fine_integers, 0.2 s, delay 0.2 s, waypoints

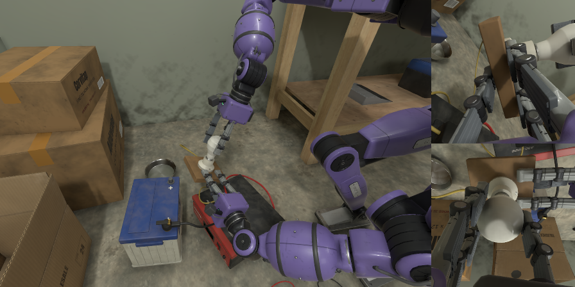R 517 -274 360, 40 9 -91, 5 99 12, 49. L 548 -221 258, 18 -98 1, -40 -7 92, 20. Camera 667 258 806, -21 -75 -63, -97 24 3
51730,-27371,35955,1075,27225,1472,4919,54815,-22095,25814,15733,-1833,4656,1963

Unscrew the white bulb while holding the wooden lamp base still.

51751,-27510,36042,1202,27174,1289,6636,54740,-22002,25738,15735,-1951,4724,0
